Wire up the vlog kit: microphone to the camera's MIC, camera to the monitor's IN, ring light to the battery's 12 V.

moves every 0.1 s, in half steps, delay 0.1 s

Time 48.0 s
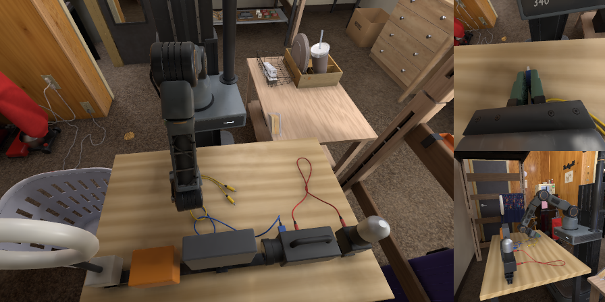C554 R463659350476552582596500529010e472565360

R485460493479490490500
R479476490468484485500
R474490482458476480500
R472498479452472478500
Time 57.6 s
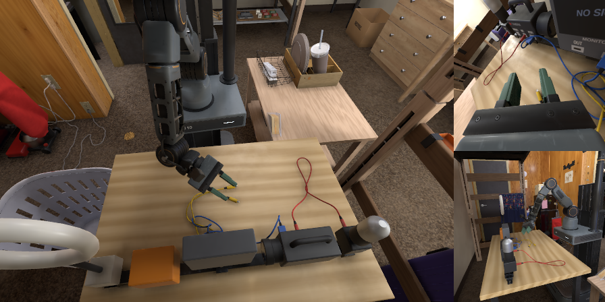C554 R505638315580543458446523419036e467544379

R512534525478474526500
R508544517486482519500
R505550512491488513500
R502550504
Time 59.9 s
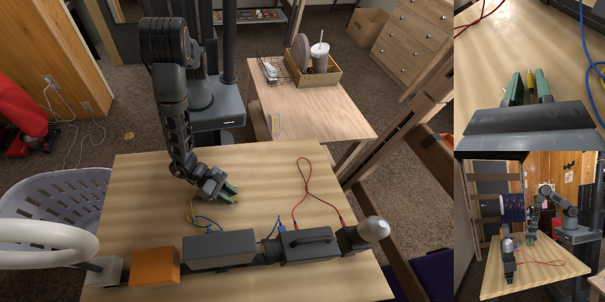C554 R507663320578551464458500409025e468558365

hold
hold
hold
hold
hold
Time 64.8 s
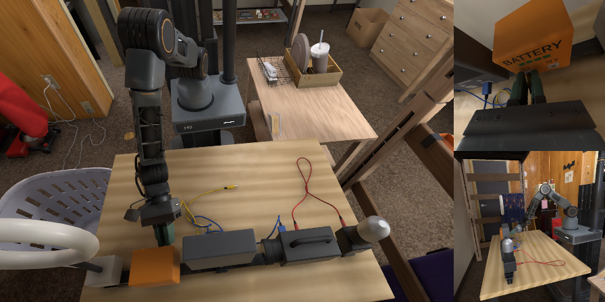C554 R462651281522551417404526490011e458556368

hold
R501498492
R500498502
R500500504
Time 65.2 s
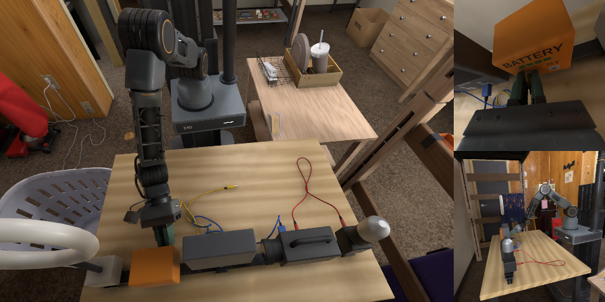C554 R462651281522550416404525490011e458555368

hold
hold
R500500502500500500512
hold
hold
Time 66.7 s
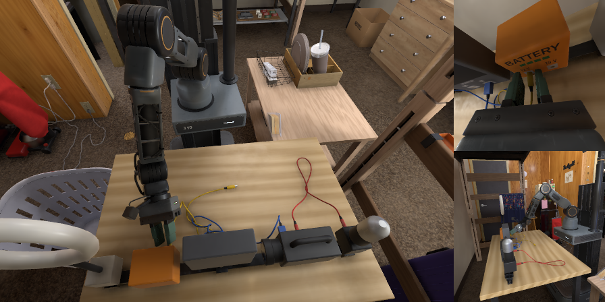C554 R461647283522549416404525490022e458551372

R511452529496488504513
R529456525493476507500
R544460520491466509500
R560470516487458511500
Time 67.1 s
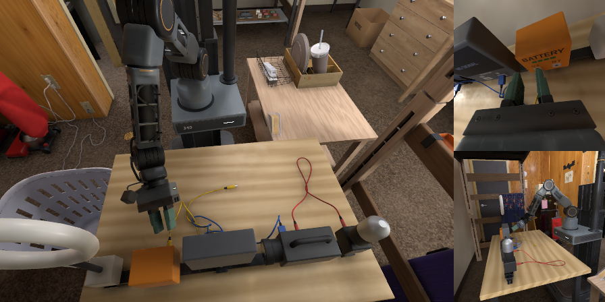C554 R463639289528548417405522480029e458546378

R572478515485450513500
R576486521485446513500
R575490527487446513500
R574496535489446511500
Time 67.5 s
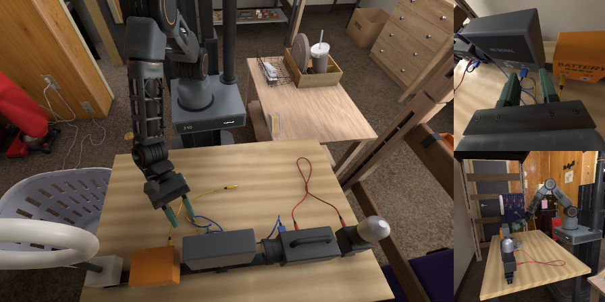C554 R479634293554543428418508444035e460545379

R570502542491446511500
R563508550493444509500
R560512557495444509500
R552518561497444508500
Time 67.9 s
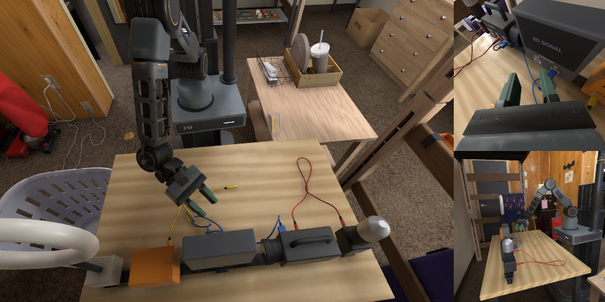C554 R493634302575545451446498416035e462546378

R546522566499444506500
R539526573501444506500
R531530575503444506500
R523532572505446506500
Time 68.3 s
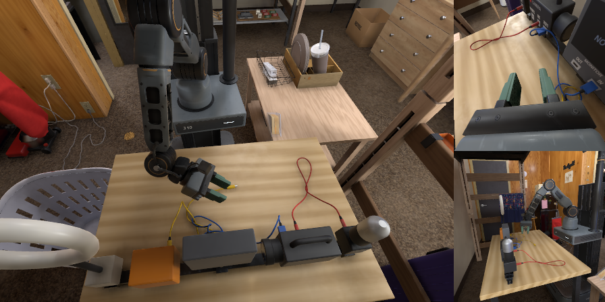C554 R502639315585548479479495402035e464547376

R514536567506452503500
R507540556506462503500
R502544542504472502500
R500542522504484502500
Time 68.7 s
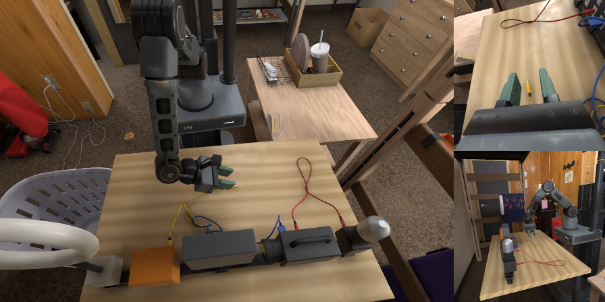C554 R505647330585552513516499401035e465553370

R501536510502492500500
R500524504500498500500
R500512502
R500504500
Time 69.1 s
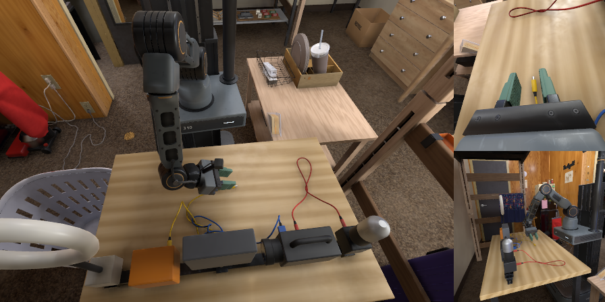C554 R505654332584552518521500402035e465556367

hold
R500500498
hold
hold
hold
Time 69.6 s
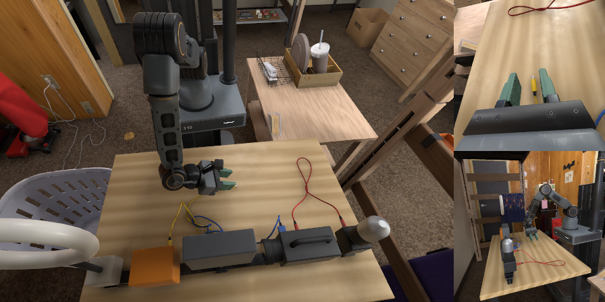C554 R505654332584552518521500402035e465556367

R500508500500500500489
R500516498
R500526496500502500500
R500532496
R498532498
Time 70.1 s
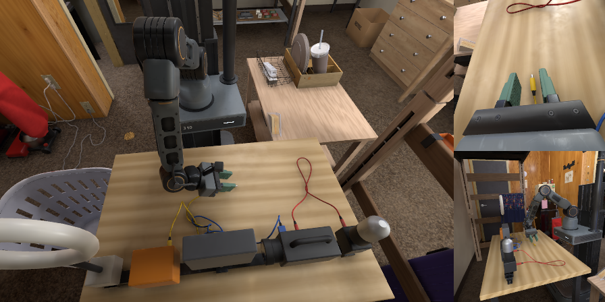C554 R505658331584552517520500402029e465560364

R500526500
R500516500
R500508500
hold
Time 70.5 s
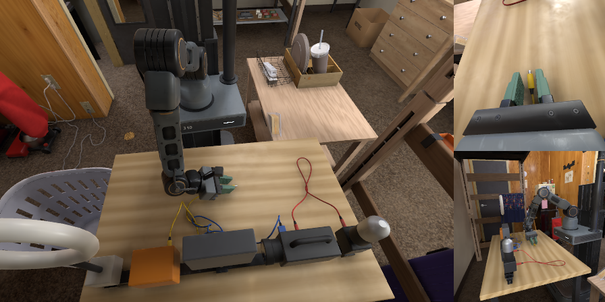C554 R505663331584552517520500402024e465562362

hold
R500500500500500500475
hold
hold
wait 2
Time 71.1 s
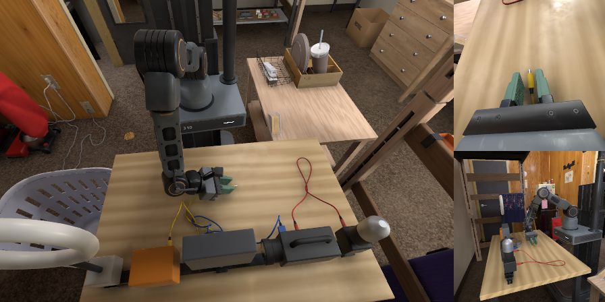C554 R505663331584552517520500402020e465563362

hold
hold
hold
R500490500
R500476498
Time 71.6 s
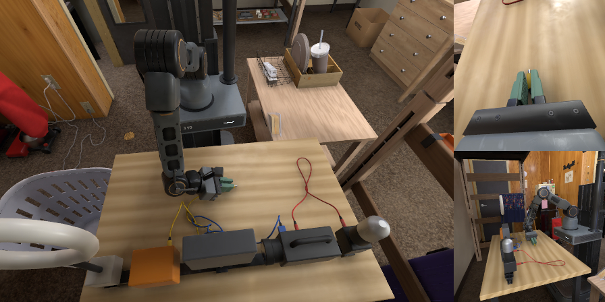C554 R505663331584552517520500402010e465563362

R500456498
R500438498
R495430492498506498500
R488432479496514498500
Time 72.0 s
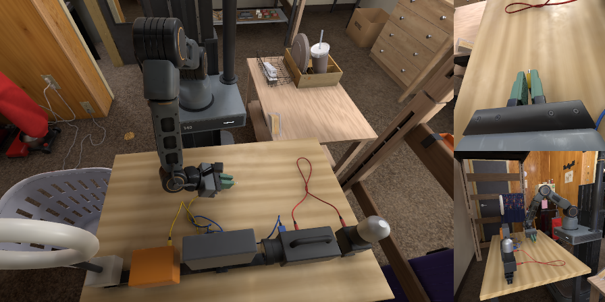C554 R505653331584552517520500402010e465554368

R474440458494528499500
R460448441490540499500
R445458429488550499500
R433464424488556499500
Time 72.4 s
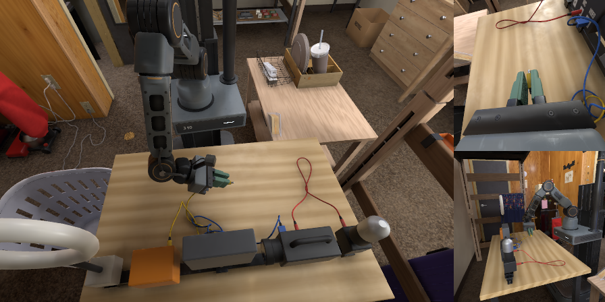C554 R499640321586551494497494400010e461547376

R423470425490560499500
R413474428492560501500
R403480431494560501500
R395486436496560498500
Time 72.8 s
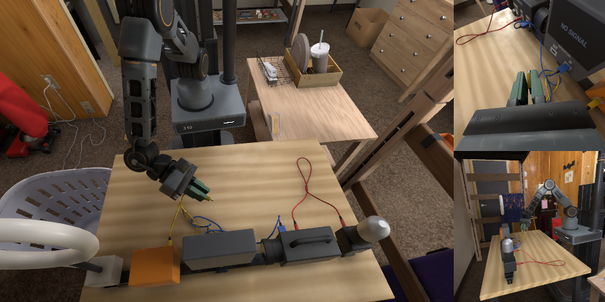C554 R482634306575549456456488411010e456545380

R390496442500560496500
R382504447502562496500
R377514453504562496500
R374524462506560495500
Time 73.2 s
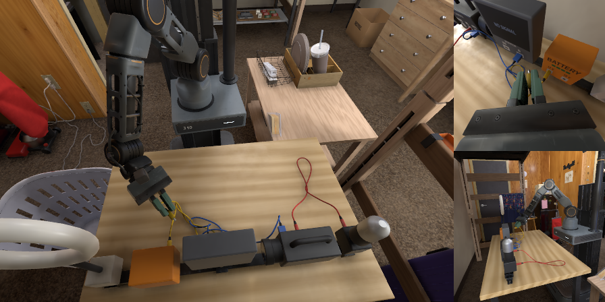C554 R458633294551547428422490438010e450546381

R373534472507558493500
R378542479509556493500
R396546482509548493500
R420548483507536493500
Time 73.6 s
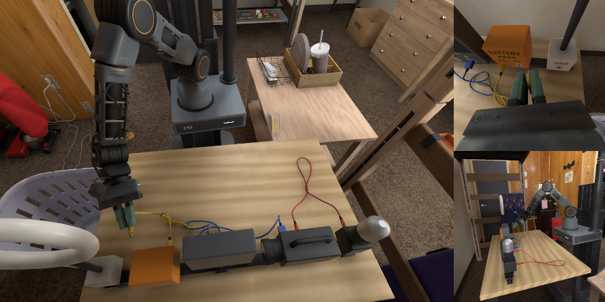C554 R435639289525549416405496470010e445549379

R454544478506522495500
R479536474502512500500
R496522474
R500512480
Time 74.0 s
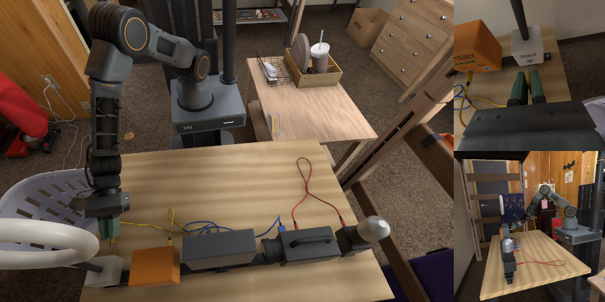C554 R423649284510552415401500488010e441557372

R503504488
R503502494
R502500498
hold
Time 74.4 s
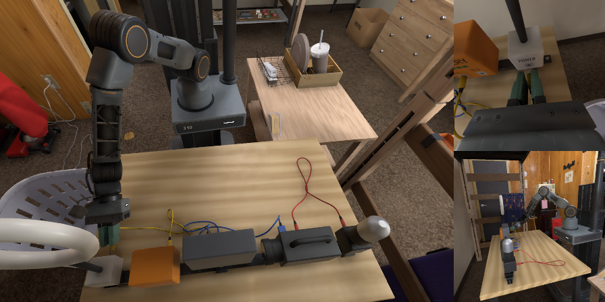C554 R424650281510552415401500488010e441558371

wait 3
R500496496502502500500
R499494492502506498500
R499496490
R501500490
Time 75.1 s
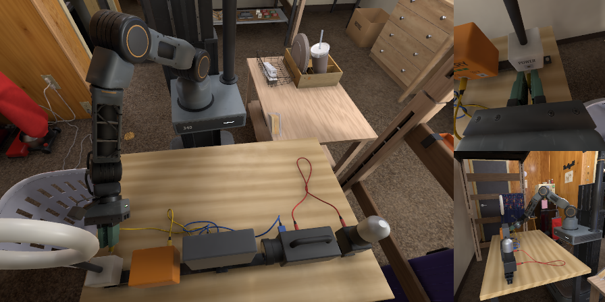C554 R424649280509552415401500490010e442558371

R501500490
R501500490
R501500490
R501498486
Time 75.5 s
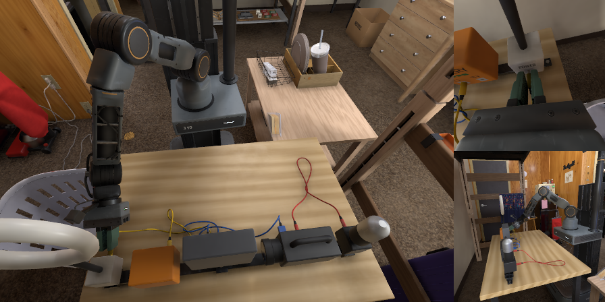C554 R424649278508552415400501491010e442559371

R502498478
R503500472
R502500474
R502496482
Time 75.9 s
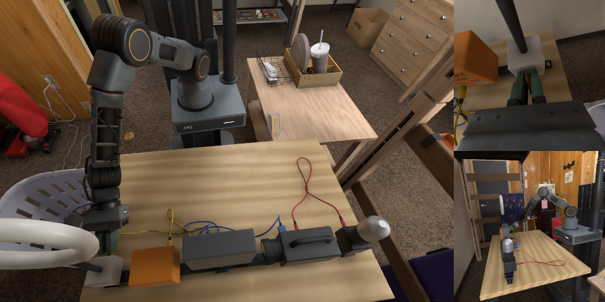C554 R424649276508554416400501491010e442560369

R501496492
R500496502
hold
R500498502
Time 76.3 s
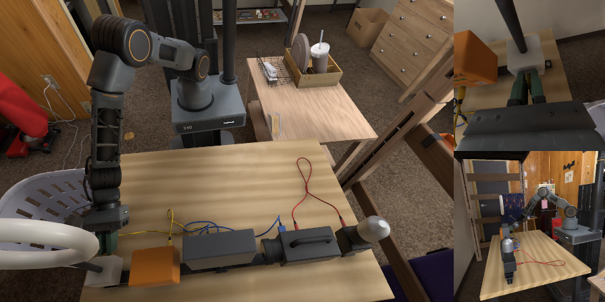C554 R424649276508553416400501491010e443559370

hold
R500498502
R500498502498500500513
hold
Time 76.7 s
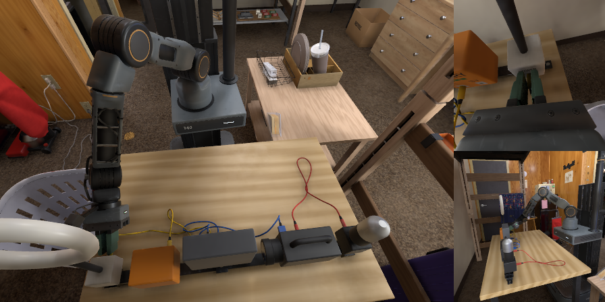C554 R424649276508552415400500491010e442559370

hold
R498498502
hold
hold
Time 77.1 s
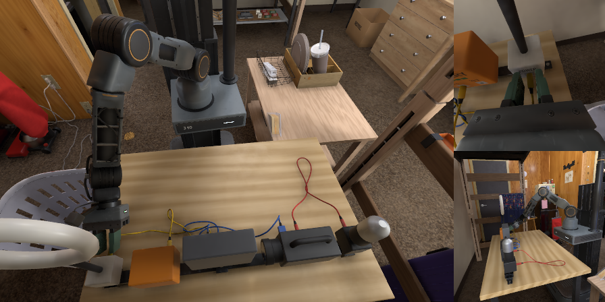C554 R424649277508552415400500491023e442559370

hold
R502500500
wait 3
R498496502
R499490506
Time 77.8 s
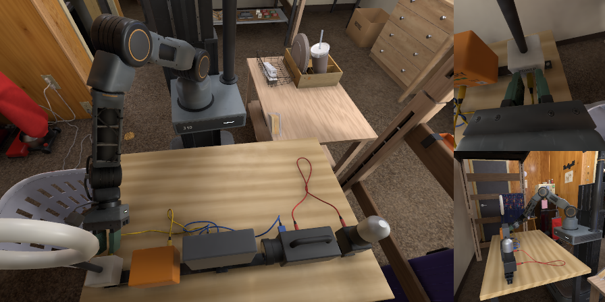C554 R424649277508552415400500491023e442559370

R497480514
R496470522
R491458533
R486448545500502500540
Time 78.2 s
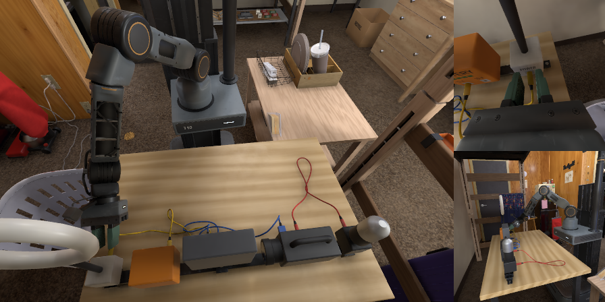C554 R424645279508552415400500491023e443556373

R479440556500506500540
R474436565498510502540
R469436573496512502540
R467436577496512502540
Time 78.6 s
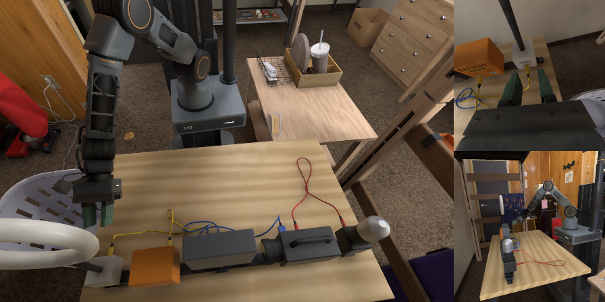C554 R419631293503551414400499496039e445543388

R473446571498512502540
R481458558498510500540
R488472541498508500532
R492482527
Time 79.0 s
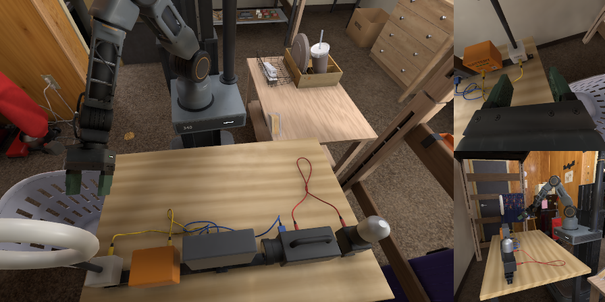C554 R414621307496549413400499504075e449535400

R497492512500502502500
hold
hold
hold
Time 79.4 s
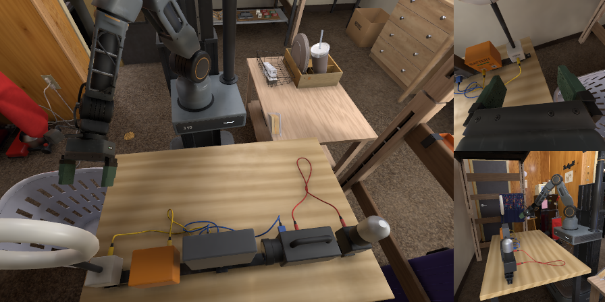C554 R413619309494549413400498506094e450535401

hold
hold
hold
hold
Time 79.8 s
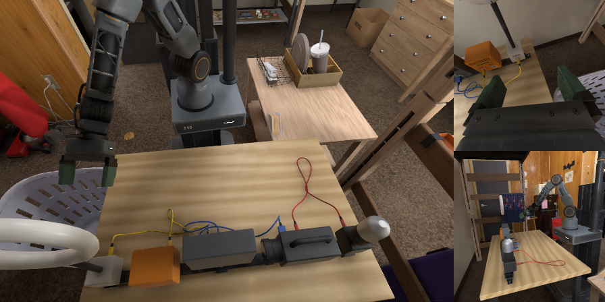C554 R413619309494549413400498505094e450535401

hold
hold
hold
hold
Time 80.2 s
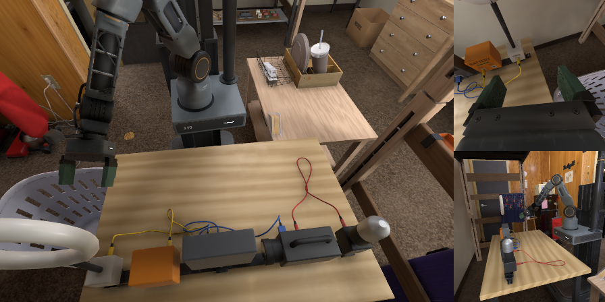C554 R413619309494549413400498506094e450535401

done
